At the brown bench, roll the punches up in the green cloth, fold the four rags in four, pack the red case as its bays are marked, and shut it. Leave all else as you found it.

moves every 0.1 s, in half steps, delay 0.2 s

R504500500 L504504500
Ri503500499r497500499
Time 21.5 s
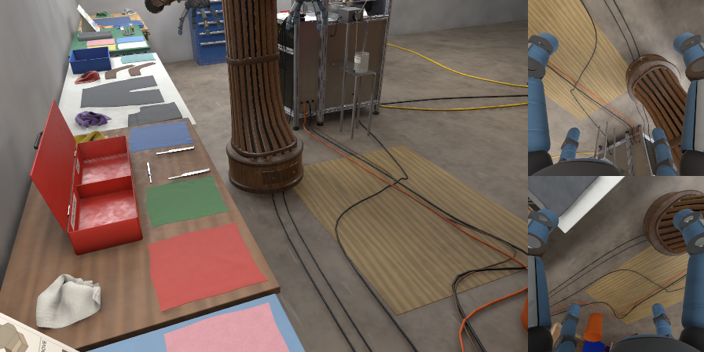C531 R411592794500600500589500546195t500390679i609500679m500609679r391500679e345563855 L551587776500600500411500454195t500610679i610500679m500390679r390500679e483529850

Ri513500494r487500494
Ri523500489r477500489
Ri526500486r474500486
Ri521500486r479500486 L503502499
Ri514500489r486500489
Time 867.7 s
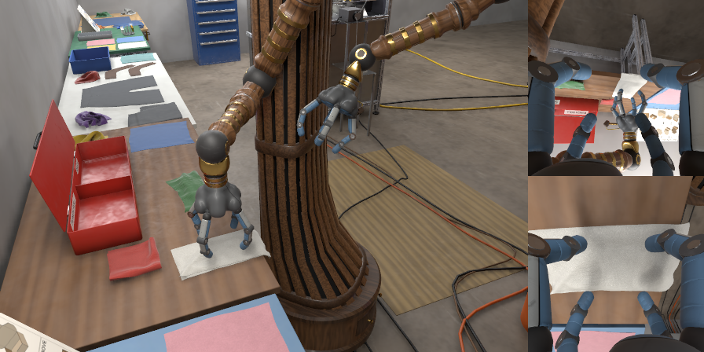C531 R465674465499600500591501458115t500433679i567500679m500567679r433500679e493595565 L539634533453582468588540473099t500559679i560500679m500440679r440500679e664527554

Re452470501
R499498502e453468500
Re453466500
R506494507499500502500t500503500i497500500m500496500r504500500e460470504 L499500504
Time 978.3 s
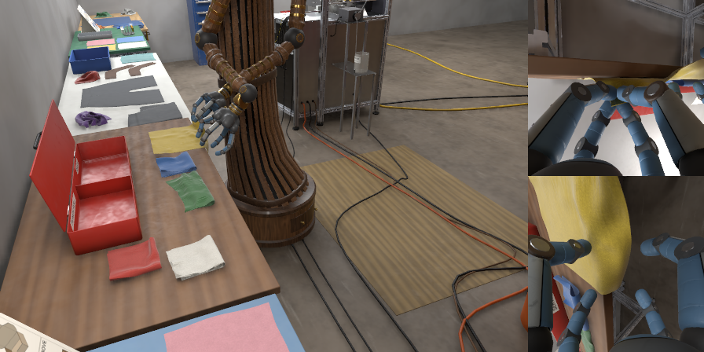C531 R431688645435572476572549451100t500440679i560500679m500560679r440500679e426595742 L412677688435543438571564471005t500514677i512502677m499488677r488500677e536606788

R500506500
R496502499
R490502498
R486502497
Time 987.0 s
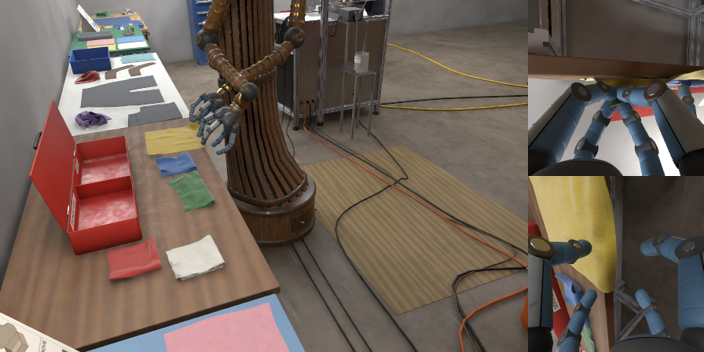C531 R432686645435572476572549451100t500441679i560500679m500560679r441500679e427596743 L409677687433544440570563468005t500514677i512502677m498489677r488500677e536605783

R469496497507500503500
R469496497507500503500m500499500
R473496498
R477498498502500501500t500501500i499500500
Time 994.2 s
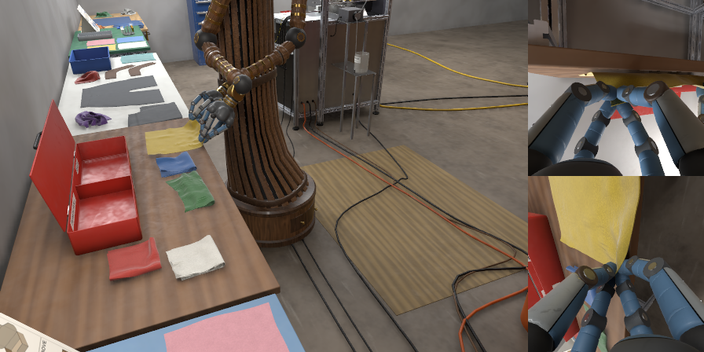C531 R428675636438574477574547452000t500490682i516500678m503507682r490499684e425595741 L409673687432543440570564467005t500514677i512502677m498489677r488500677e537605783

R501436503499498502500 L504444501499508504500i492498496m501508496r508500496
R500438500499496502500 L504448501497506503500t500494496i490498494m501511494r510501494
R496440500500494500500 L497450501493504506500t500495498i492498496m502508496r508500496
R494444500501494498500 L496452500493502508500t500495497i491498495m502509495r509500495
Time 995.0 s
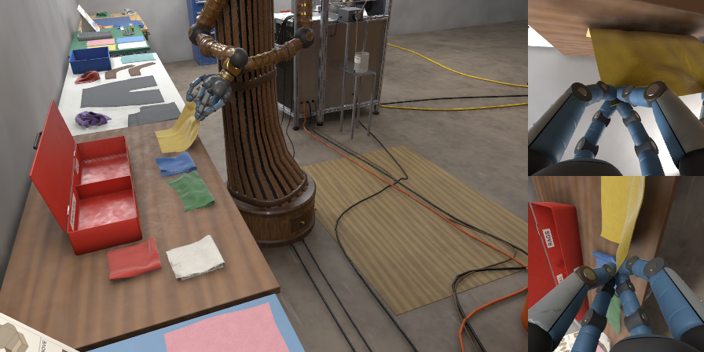C531 R427649636440575472578546458000t500490682i516500678m503507682r490499684e418590746 L409650688426533442562567459005t500514677i512502677m498489677r488500677e548604780

R494448500500492500500 L496452500492500510500
R494448500501494498500 L496456499492500510500r507500497
R494456500 L496462500495500509500
R496464500 L497464501495500507500
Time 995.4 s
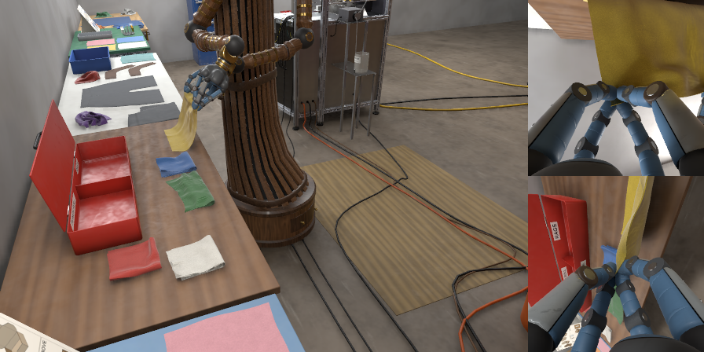C531 R426638636443576470581546463000t500490682i516500678m503507682r490499684e414586746 L407640687424525440557568455005t500514677i512502677m498489677r488500677e548606784

R498468499 L500468500496498505500
R500468500 L500468500496498505500
R497468501 L497468503496500505500
R497466501 L499468502496500505500
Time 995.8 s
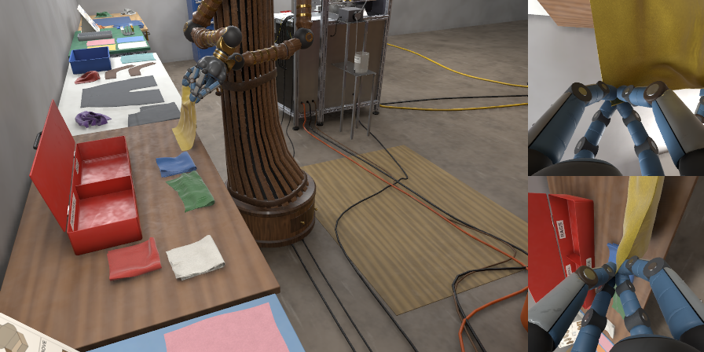C531 R425630635444577470581545463000t500490682i516500678m503507682r490499684e413585746 L406633687423519439554569453005t500514678i512502677m499489677r488500677e548606786

R497466501 L500468500496500505500i493498496
R498468499 L500468500496500505500
R498468499 L498468499496500505500
R497470501 L497472501496500505500
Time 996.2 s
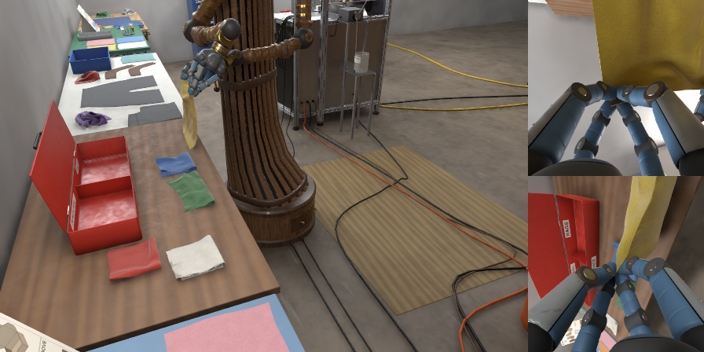C531 R424623635443577470581545463000t500490682i516500678m503507682r490499684e413586745 L406626686422515439552570451005t500514678i512502677m499489677r488500677e547606786

R499482502 L499482502
hold
hold
hold
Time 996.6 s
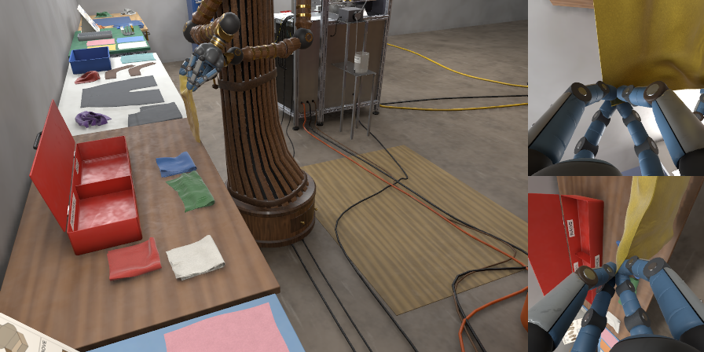C531 R423618635443577470581545463000t500490682i516500678m503507682r490499684e413586744 L405621686422512439550570450005t500514678i512502677m499489677r488500677e547607787

hold
hold
hold
hold
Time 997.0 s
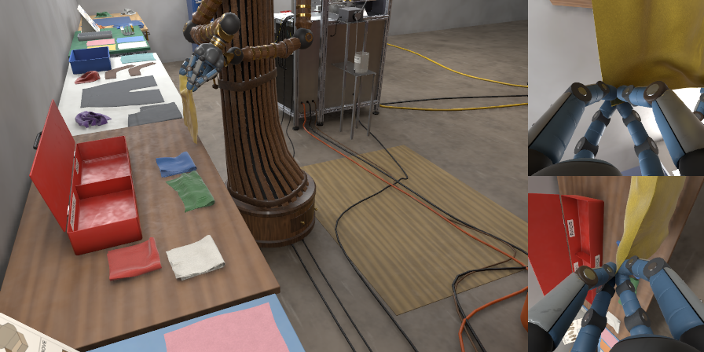C531 R423618635443577470581545463000t500490682i516500678m503507682r490499684e413586744 L405621686422512439550570450005t500514678i512502677m499489677r488500677e547607787

hold
hold
hold
hold
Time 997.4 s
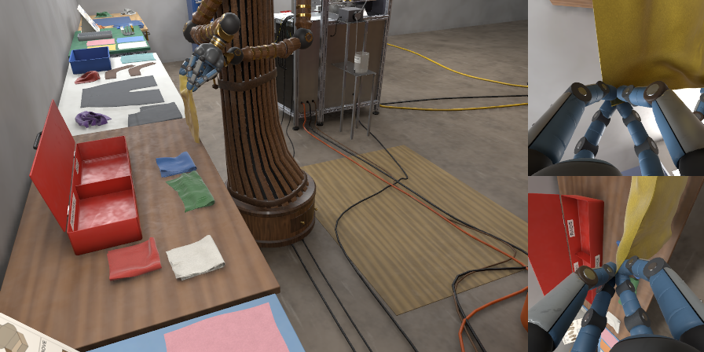C531 R423618635443577470581545463000t500490682i516500678m503507682r490499684e413586744 L405621686422512439550570450005t500514678i512502677m499489677r488500677e547607787

hold
hold
hold
hold
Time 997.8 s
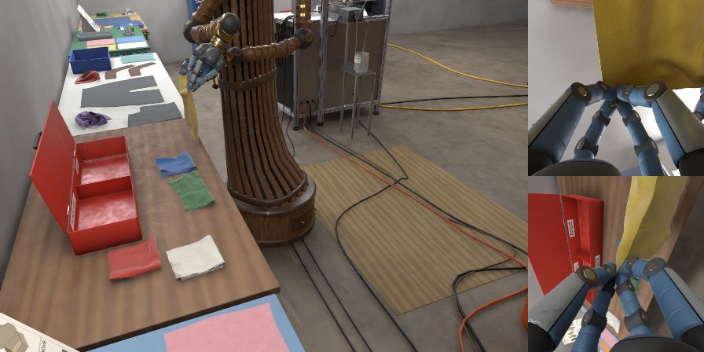C531 R423618635443577470581545463000t500490682i516500678m503507682r490499684e413586744 L405621686422512439550570450005t500514678i512502677m499489677r488500677e547607787

hold
hold
hold
hold
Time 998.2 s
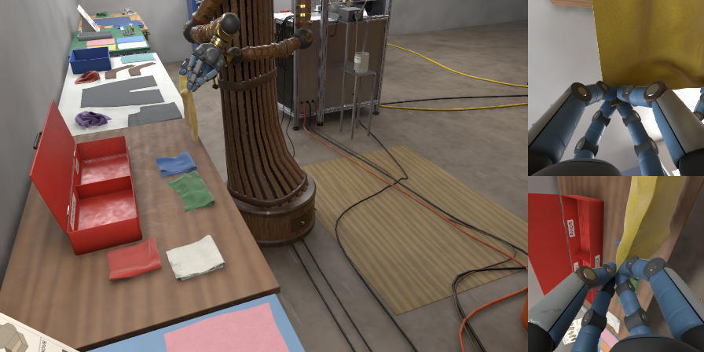C531 R423618635443577470581545463000t500490682i516500678m503507682r490499684e413586744 L405621686422512439550570450005t500514678i512502677m499489677r488500677e547607787

hold
hold
hold
hold
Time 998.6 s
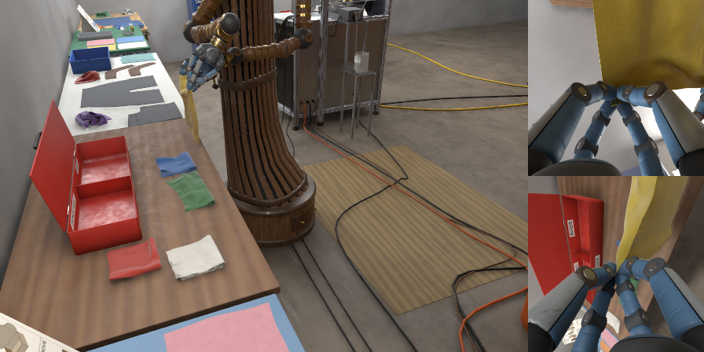C531 R423618635443577470581545463000t500490682i516500678m503507682r490499684e413586744 L405621686422512439550570450005t500514678i512502677m499489677r488500677e547607787

hold
hold
hold
hold
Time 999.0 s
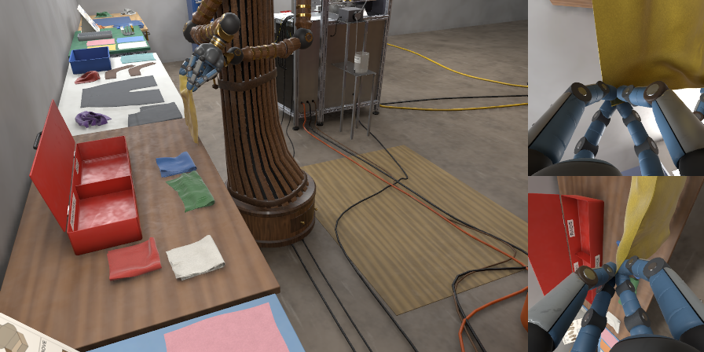C531 R423618635443577470581545463000t500490682i516500678m503507682r490499684e413586744 L405621686422512439550570450005t500514678i512502677m499489677r488500677e547607787

hold
hold
hold
hold
